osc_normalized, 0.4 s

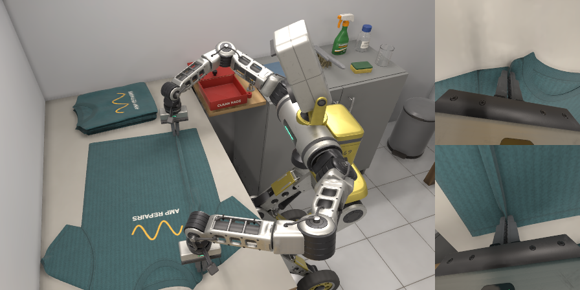R 485 -295 795, 0 0 -100, 100 0 0, 4. L 487 327 795, 0 0 -100, 100 -1 0, 4. Base. Camera 540 829 1748, -15 -72 -68, -98 21 -1

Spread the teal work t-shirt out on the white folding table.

[0.005, 0.000, 0.024, -0.004, -0.016, 0.000, 0.91, 0.006, 0.004, 0.020, -0.004, -0.015, 0.000, 0.89, 0.000, 0.000, 0.000]
